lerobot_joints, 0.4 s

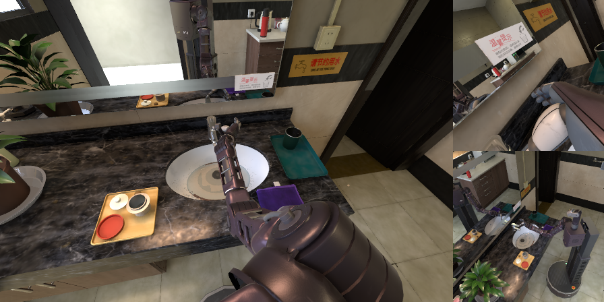R joints 25 10 31 71 -49 -27 127, 582 -512 134, 94 -24 -25, -25 -97 -1, 81, tips 13 -19 99, 17 97 99, 3 97 101, -10 98 98, -24 96 80. Torso joints 720. Base. Head -44 46. Camera 107 -58 638, 49 -48 -72, -70 -71 0
{"j1.pos": 24.6, "j2.pos": 10.4, "j3.pos": 31.3, "j4.pos": 71.3, "j5.pos": -49.1, "j6.pos": -27.2, "j7.pos": 126.7, "grip.pos": 100, "thumb_x.pos": 13.0, "thumb_y.pos": -18.9, "thumb_z.pos": 99.1, "index_x.pos": 17.3, "index_y.pos": 97.1, "index_z.pos": 99.4, "middle_x.pos": 2.8, "middle_y.pos": 97.2, "middle_z.pos": 101.0, "ring_x.pos": -10.2, "ring_y.pos": 98.3, "ring_z.pos": 97.7, "little_x.pos": -23.6, "little_y.pos": 95.5, "little_z.pos": 80.1, "t1.pos": 720.2, "forward.pos": 0.0, "left.pos": 0.0, "turn_left.pos": 0.0, "pan.pos": -44.5, "tilt.pos": 46.3}

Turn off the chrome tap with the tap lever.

{"j1.pos": 23.2, "j2.pos": 10.7, "j3.pos": 30.0, "j4.pos": 75.9, "j5.pos": -45.0, "j6.pos": -30.4, "j7.pos": 123.0, "grip.pos": 100, "thumb_x.pos": 12.1, "thumb_y.pos": -7.6, "thumb_z.pos": 102.6, "index_x.pos": 17.3, "index_y.pos": 92.1, "index_z.pos": 101.4, "middle_x.pos": 3.8, "middle_y.pos": 94.2, "middle_z.pos": 102.0, "ring_x.pos": -10.2, "ring_y.pos": 94.3, "ring_z.pos": 99.7, "little_x.pos": -23.6, "little_y.pos": 91.5, "little_z.pos": 83.1, "t1.pos": 720.1, "forward.pos": 0.1, "left.pos": 0.0, "turn_left.pos": 0.0, "pan.pos": -44.4, "tilt.pos": 46.3}
